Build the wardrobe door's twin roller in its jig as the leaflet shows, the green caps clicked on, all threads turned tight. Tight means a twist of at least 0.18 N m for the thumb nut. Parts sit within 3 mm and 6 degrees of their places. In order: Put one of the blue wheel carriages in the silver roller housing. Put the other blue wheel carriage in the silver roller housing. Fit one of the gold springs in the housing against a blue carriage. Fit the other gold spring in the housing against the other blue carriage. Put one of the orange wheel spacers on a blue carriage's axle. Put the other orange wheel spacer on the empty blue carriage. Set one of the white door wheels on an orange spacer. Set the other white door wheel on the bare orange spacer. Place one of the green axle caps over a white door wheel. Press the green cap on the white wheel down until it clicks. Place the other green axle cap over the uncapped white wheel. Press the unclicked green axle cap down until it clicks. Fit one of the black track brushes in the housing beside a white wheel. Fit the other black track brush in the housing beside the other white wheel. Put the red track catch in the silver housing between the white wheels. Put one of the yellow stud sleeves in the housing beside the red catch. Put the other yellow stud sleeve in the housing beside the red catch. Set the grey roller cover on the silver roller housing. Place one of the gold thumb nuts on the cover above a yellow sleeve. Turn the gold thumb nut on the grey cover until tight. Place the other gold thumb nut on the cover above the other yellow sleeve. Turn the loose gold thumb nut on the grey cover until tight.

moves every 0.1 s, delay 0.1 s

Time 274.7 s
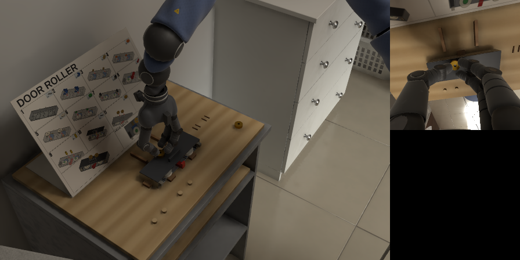C544 R475732480500600500562500579010t500483677i515515678m485515678e545570523

R501498500500451500500
R501498500500450501500
R502499500500449500500
R501498500500449500500e492489477
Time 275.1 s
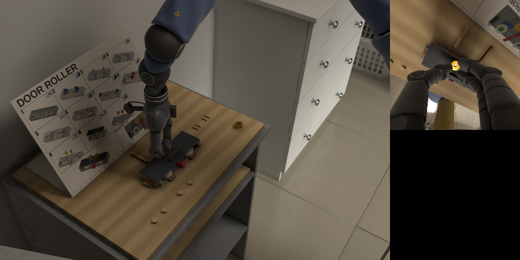C544 R475732480500600501492499600010t500483677i515515678m485515678e544563514

R501498500500448500500
R501500499500458501500
R501504500499478501500
R502506501499494500500
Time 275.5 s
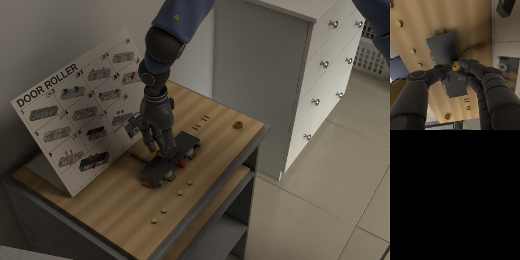C544 R475733480500600501433499574010t500483677i515515678m485515678e542559506

hold
Rt500501500
hold
hold
R501501500501522500500t500499500i500496500m500496500
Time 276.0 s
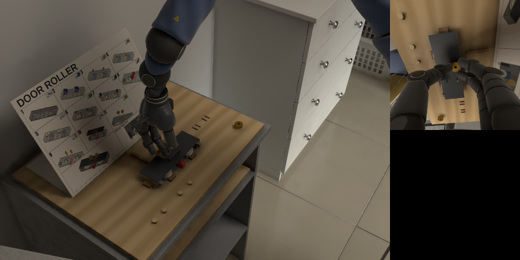C544 R475734480500600500431500572009t500484676i515515678m485515678e541560507

R501500500501543500500
R501500501500552500500i500496500m500501500e500518524
R501501500500553500500i500495500
R501500500500552500500i500495500m500502500
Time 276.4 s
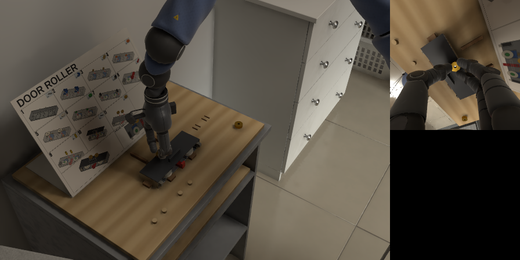C544 R475734480500600500483500599009t500482676i515512678m485514678e543565516

R501500499500552500500i500495500
R502501499500551500500t500503499i500497498m500497499e499520519
R502501499500551500500t500505499i500496498m500495499
R502500499500551499500
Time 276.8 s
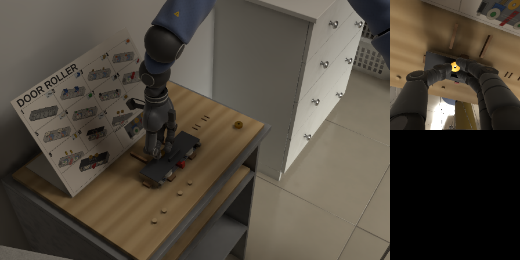C544 R475734480500600500554500584008t500482676i515511678m485514678e545572525

R502500500500551499500t500504499
R502501500500551499500t500505498i500494498m500497499
R502501499501551500500e498521515
R502500499501551500500t500507497i500493497m500495498
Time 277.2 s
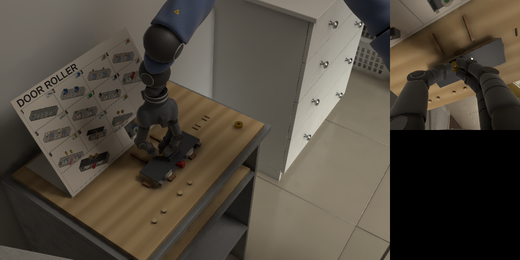C544 R475734480500600500597500525006t500484676i515511678m485513678e546579532

R502500499500551499500
R501501499499551499500e499522516
R501501499500551500500t500505499i500493497m500494498
R501501499500551500500t500505499i500492497
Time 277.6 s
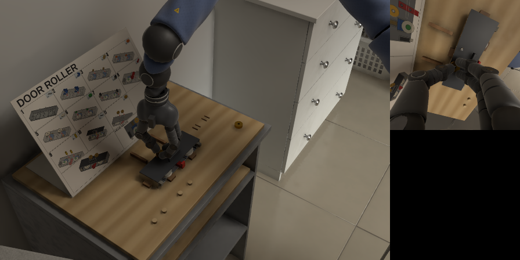C544 R475734480500600500589500454001t500488674i515510678m485512677e546586538

R501501499500551500500t500506498m500493497
R501501499499551500500e499521512
R501501499499551500500
R501501499499551500500
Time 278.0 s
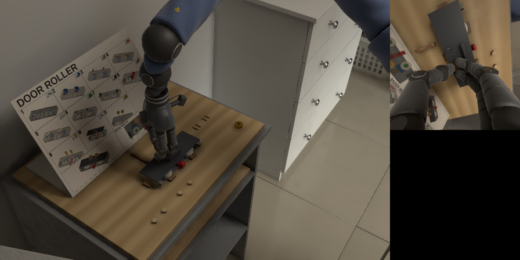C544 R475734480499600500534501406000t500488674i515510678m485513678e547593543

R500501499500551499500
R500501499500551499500e498520509
R500501499499551500500
R501501500499551501500
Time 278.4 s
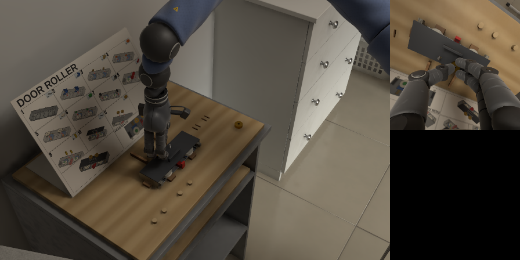C544 R475734480500600501462501407000t500488674i515510678m485512677e547600547

R501501500500551500500
R500501500500550500500e498516506
R500501500500551500500
R501500500500551500500
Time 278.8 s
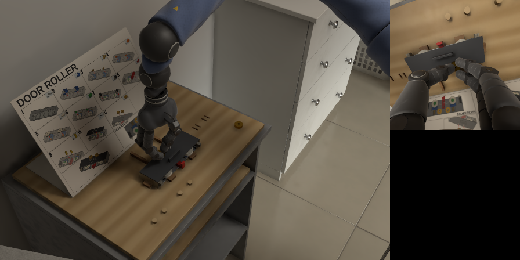C544 R475734480500600500410500457000t500488674i515510678m485512677e547606550

R501500501500551500500
R501500501500541501500
R501500501500522501500
hold
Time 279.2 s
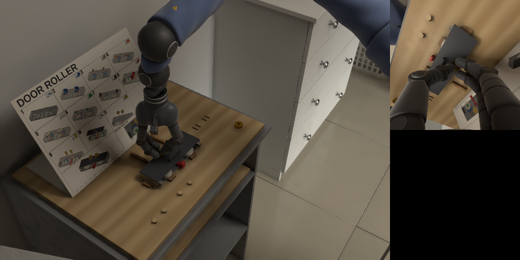C544 R475734480500600500402500518000t500488674i515510678m485512677e548611552

hold
R502499500i500492496m500493497
R502497500t500504499i500494497m500495498
R501495500t500500501i500500499m500499500
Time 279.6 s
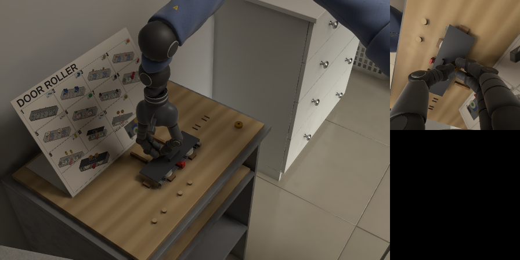C544 R475734480500600500402500520000t500488674i515509678m485512677e548610552

R501494500500498500500t500496502i500505500m500503501
R502495500500481500500t500496502i500506501
R502497500501462501500i500506501e499490495
R502498499501453501500i500503500
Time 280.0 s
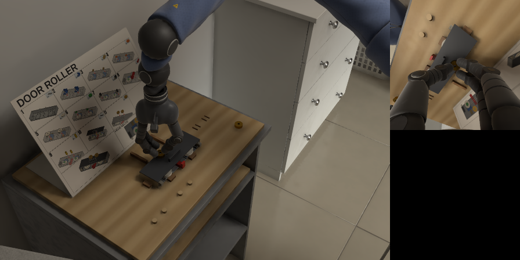C544 R475733480500600500400500493008t500484677i515514678m485514678e548608551

R502498500500451500500i500501500
R501498500500451500500
R501498500500452500500
R501498499500451500500e498487493
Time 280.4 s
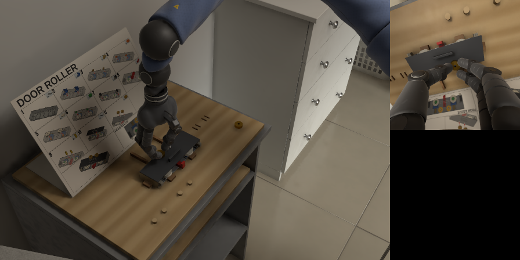C544 R475732480500600500430500428009t500484677i515515678m485515678e548603549

R501498499500451501500
R501498500500452501500
R502498500500452500500
R501499500500451500500e497487491
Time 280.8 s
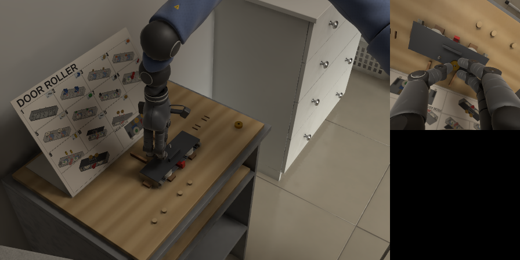C544 R475732480500600500495500400009t500484677i515515678m485515678e548596545

R501499500500451501500
R501498500500451501500
R502498500500451500500
R502498500500452500500e497486488
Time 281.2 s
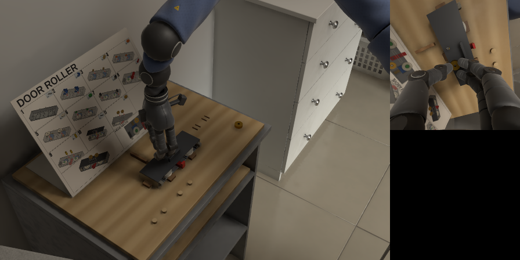C544 R475732480500600500563500422009t500484677i515515678m485515678e547589541

R501498500500451500500
R501498499500451501500
R502498499500450501500
R502498500500449500500e496485485
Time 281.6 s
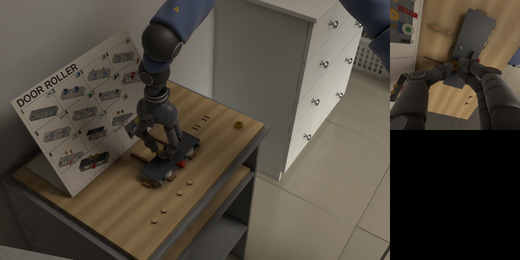C544 R475733480500600500597500475009t500484677i515515678m485515678e547584536

R502498500500449500500
R501498500500449501500
R501499500500449501500
R501498500500449500500e495486482
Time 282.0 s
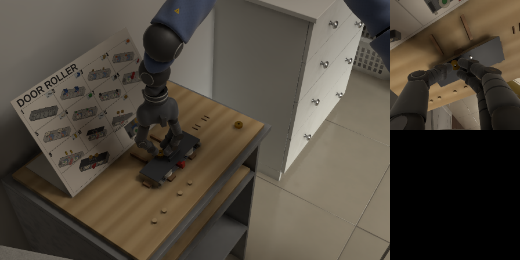C544 R475733480500600501582500557009t500484677i515515678m485515678e546574528

R502498500500449500500
R502498499500449500500
R501498500500449500500
R501498500499449501500e494487480
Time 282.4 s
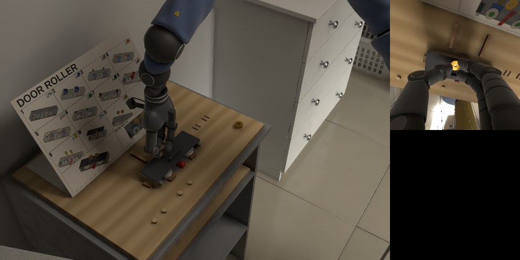C544 R475732480500600501520499598009t500484677i515515678m485515678e544567519

R501498500499449501500
R502498500500449500500
R502499500500449500500
R501498500500449501500
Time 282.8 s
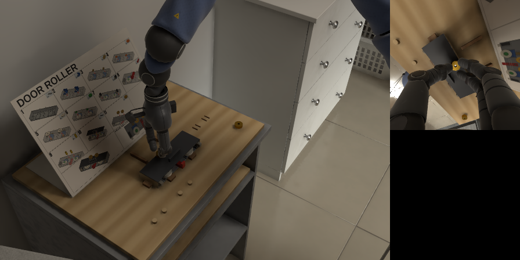C544 R475733480500600500448500585009t500484677i515515678m485515678e542561509

R501500500500460501500
R501504500500481500500
R501506500
hold
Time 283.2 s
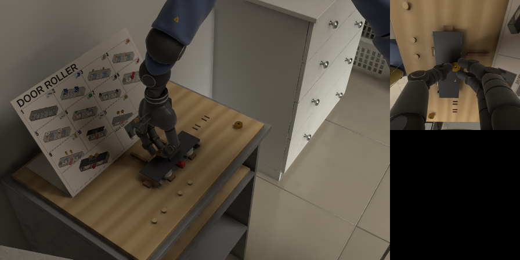C544 R475734480500600500421500561009t500484677i515515678m485515678e541559505

hold
R501501500500521500500i500496500
R501501500500542500500i500495500
R500501500500551500500i500495500e501518524
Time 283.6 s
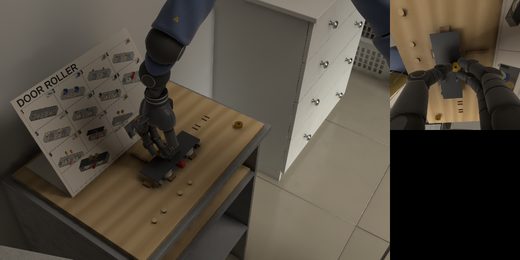C544 R475734480500600500442500581008t500484676i515513679m485515678e542562510

R501501500500552500500i500494500
R501501499500553500500t500502499i500497499m500498499
R501501500501552500500t500505498i500496497m500496498
R502501500501552500500i500496497e499519520
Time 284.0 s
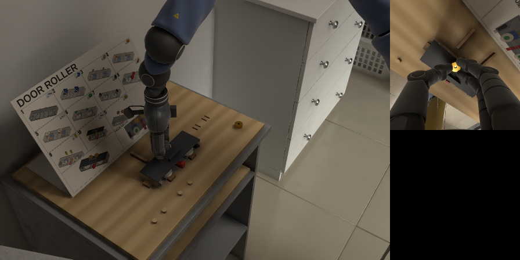C544 R475734480500600500513500599006t500484676i515512679m485514678e543568519

R502501500500553500500
R502501500500552500500
R502501500500552500500e498521518
R502501499500552499500
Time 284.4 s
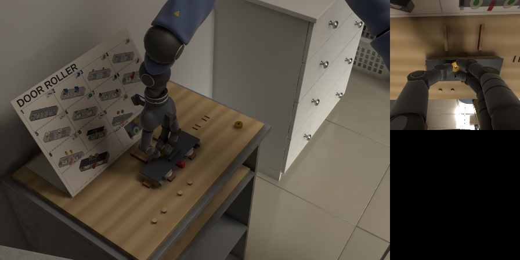C544 R475734480499600500578501563005t500485676i515512678m485513677e545575528

R502501499500553499500
R502501499500553499500
R502500499500553500500t500505498i500495498m500497499e499522515
R502500499500552500500
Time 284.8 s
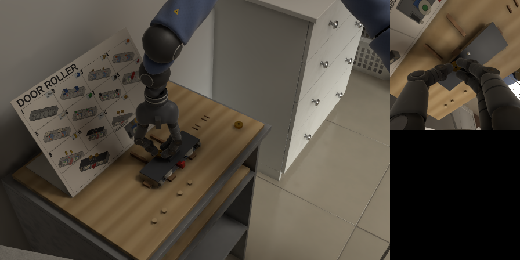C544 R475734480499600500600501492005t500485676i515512678m485513677e546582535

R502501499500552499500t500507498i500493498m500495499
R502501499500552499500
R502500499500552500500t500508497i500492497m500495498e499521513
R502501499500551500500
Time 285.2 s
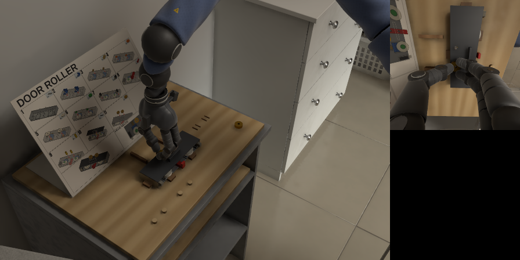C544 R475734481500600501567501426003t500487675i515511678m485512677e547590541

R501501498499550500500t500508497i500492497m500494498
R501501499499550500500
R501501499499550500500e498521509
R501501499499550499500
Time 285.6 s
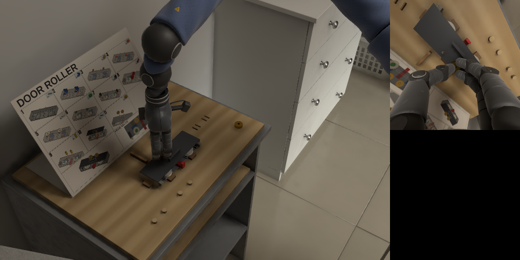C544 R475734480499600500501500400000t500489674i515511678m485512677e547597545

R500501499499550499500
R501501499500550500500
R501501499500550500500e499517507
R501501499499550500500
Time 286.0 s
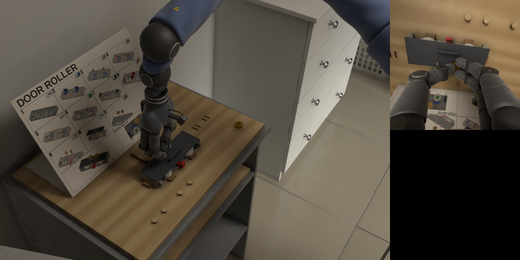C544 R475734480500600501434500425000t500489674i515510678m485511677e547603548

R501501499499550500500
R501501499500550500500
R501501499500550500500
R501501499500550500500e499513505
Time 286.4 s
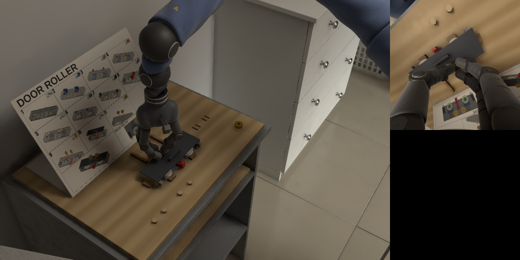C544 R475734480500600500401500487000t500488674i515510678m485511677e547609551

R501501500500538500500
R501501500500518501500
R501501500500505501500
hold
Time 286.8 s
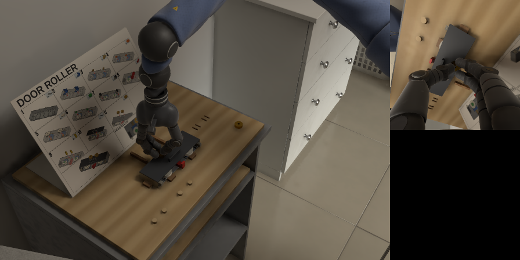C544 R475734480500600500402500521000t500488674i515510678m485511677e547611552

Rt500507497i500492496m500494497
R501500499t500506498i500494497m500495498
R501498499t500501500i500499498m500499499
R501496500t500497502i500504500m500503501
R501495500t500495502i500505501m500504501
R502495499500488500500i500505501
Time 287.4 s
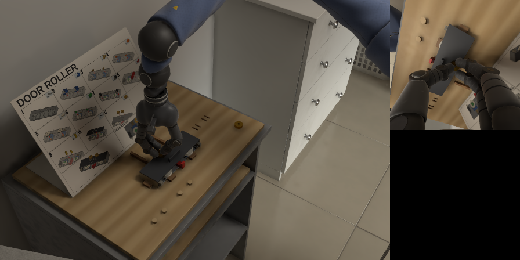C544 R475733480500600500402500521004t500486676i515512677m485513678e548610552

R502496499500468500500
R502498499500455500500
R502498500500452501500
R501498500500452501500e499488494
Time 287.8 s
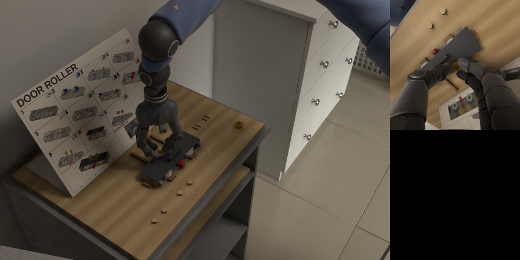C544 R475733480500600500406500465009t500483677i515515678m485515678e548607551

R501498500500451500500
R501499500500451500500
R501498500500451501500
R502498500500451501500e498487491
